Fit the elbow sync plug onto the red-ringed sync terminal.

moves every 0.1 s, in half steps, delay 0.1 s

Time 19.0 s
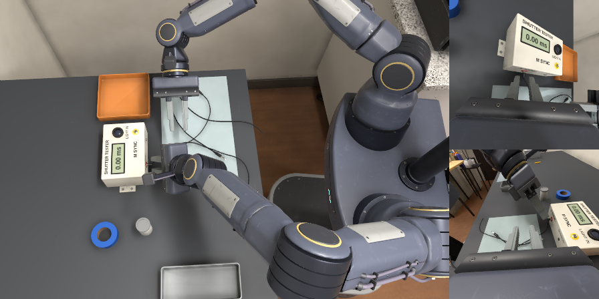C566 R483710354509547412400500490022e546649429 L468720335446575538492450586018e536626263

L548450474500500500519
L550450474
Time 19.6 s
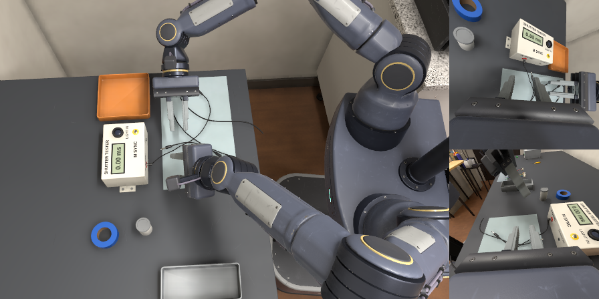C566 R483710354509547412400500490022e546649429 L482705328446575538491450586040e550612256

L504498499
hold
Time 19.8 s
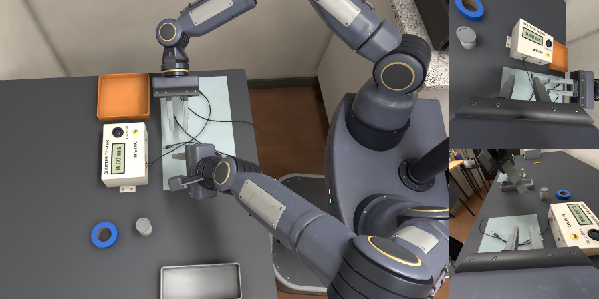C566 R483710354509547412400500490022e546649429 L483704328446575538491450586040e551611256

hold
hold
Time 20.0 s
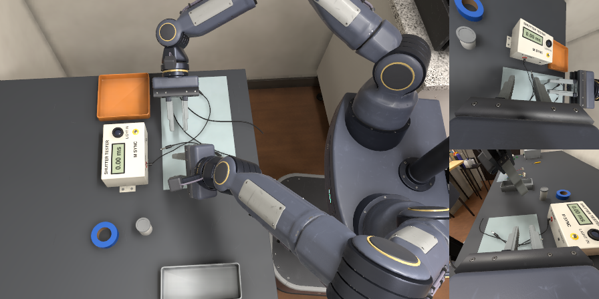C566 R483710354509547412400500490022e546649429 L483704328446575538491450586040e551611256

hold
hold
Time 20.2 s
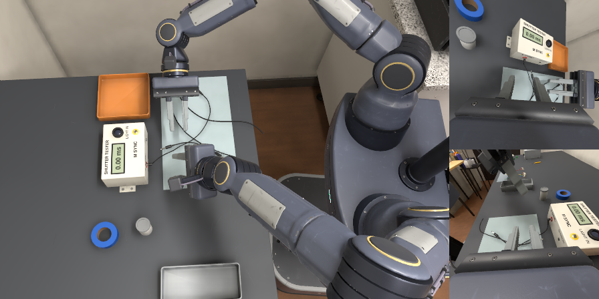C566 R483710354509547412400500490022e546649429 L483704328446575538491450586040e551611256

hold
hold
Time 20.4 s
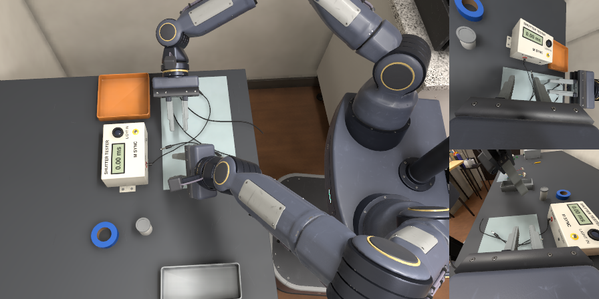C566 R483710354509547412400500490022e546649429 L483704328446575538491450586040e551611256

done
